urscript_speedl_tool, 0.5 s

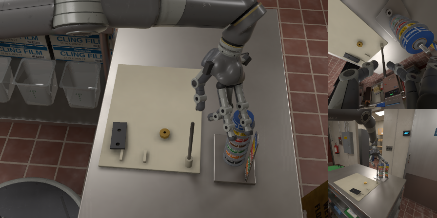R 125 921 737, -24 93 -29, 60 -9 -80, 22, tips 0 -24 176, 30 123 159, 0 22 178, -30 121 160. Base. Camera 1137, 1 78 62, 100 -1 0

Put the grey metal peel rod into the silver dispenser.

speedl(in_tool([0.011, 0.032, 0.095, 0.18, 0.02, 0.36]), a=5)
rq_move(219)
set_thumb([0.000, 0.000, 0.000])
set_index([0.000, 0.000, 0.000])
set_middle([0.000, 0.000, 0.000])
set_ring([0.000, 0.000, 0.000])
set_base([0.000, 0.000, 0.000])
